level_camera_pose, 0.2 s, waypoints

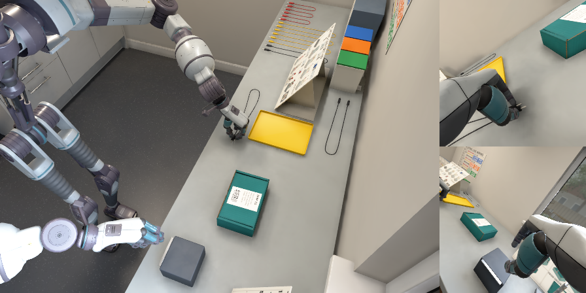R -216 899 349, 41 91 4, 91 -42 9, 23, tips 21 28 153, 22 88 154, 9 54 93. L 55 1075 901, -4 100 1, -96 -4 26, 1, tips 22 -42 153, 24 -72 154, 9 -54 85. Base. Camera 1878, -1 79 61, 100 1 0
R446725337541591504591458509023t500500500i500500500m500500500 L514769475496600501404496526001t500500500i500500500m500500500 B500500500

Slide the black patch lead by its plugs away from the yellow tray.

R446725337541591504590458509022t501501500 L509769464496600501404496529000t501496499i501503499
